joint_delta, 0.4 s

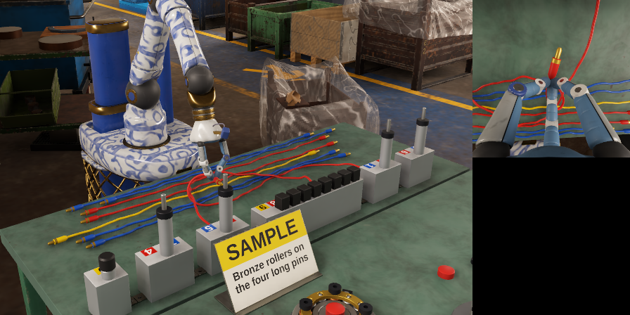R joints -17 18 -27 113 12 36 104, 525 -58 111, 26 -5 -96, -51 -86 -9, 0, tips 0 -10 147, 5 3 147, -4 4 144. Torso joints 505. Base. Camera 1652 -839 764, -73 56 -40, 61 79 -1

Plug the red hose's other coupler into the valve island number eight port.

R575601594377574531325563t500542461i456474436m541475445 B500500500
